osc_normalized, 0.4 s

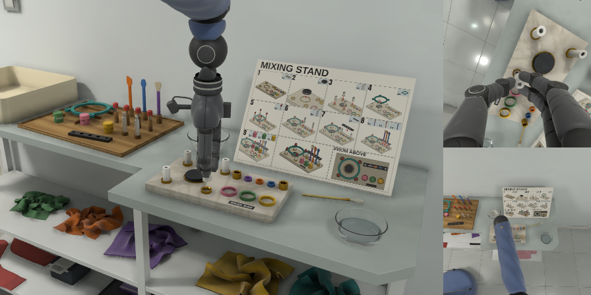R 702 -463 92, 4 4 -100, 71 71 6, 3, tips 0 -13 177, 15 12 178, -15 13 179. Base. Camera 133 -1138 518, 62 68 -40, 75 -66 3

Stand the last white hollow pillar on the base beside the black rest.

[0.003, -0.005, -0.098, -0.013, -0.020, 0.000, 1.00, 0.000, 0.000, 0.000, 0.000, 0.000, 0.000, 0.000, 0.000, 0.000, 0.000, 0.000, 0.000]
